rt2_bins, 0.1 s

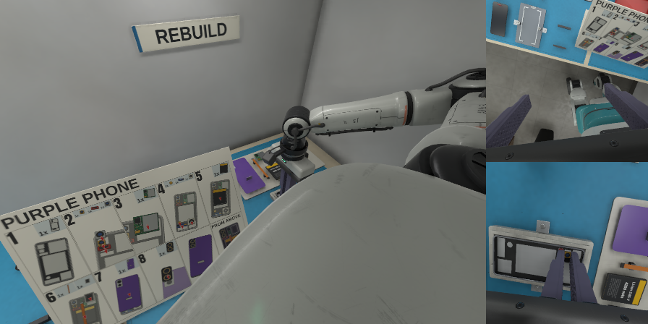R 267 -457 36, -6 2 -100, 92 -39 -6, 10. L 328 176 509, 0 0 -100, 0 -100 0, 128. Base. Head -51 44. Camera 122 -64 562, 45 -56 -69, -78 -63 0

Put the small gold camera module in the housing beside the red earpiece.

0 128 128 127 128 128 128 237 128 128 128 128 128 128 0 128 128 128 128 128
